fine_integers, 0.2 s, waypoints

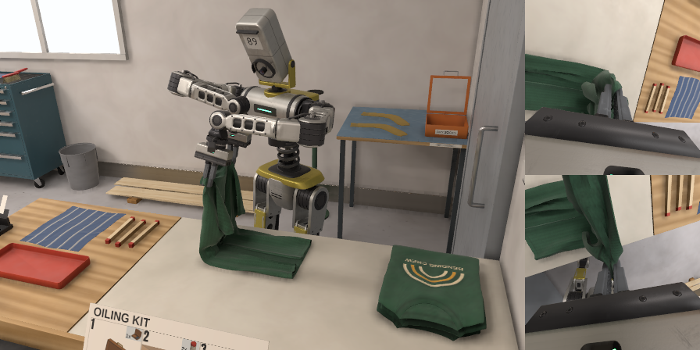R 316 24 1106, 9 -17 -98, 40 -90 19, 6. L 494 106 1106, 33 -6 -94, 40 -90 20, 6. Base. Camera 1328 1214 1729, -64 -65 -40, -70 71 -4
31596,2374,110606,28884,6113,843,627,49395,10627,110579,28966,6561,4648,638,0,0,0

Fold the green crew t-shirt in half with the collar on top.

31668,1331,110597,28893,6020,832,427,49713,9026,110581,29030,6041,4609,570,-1,1,303
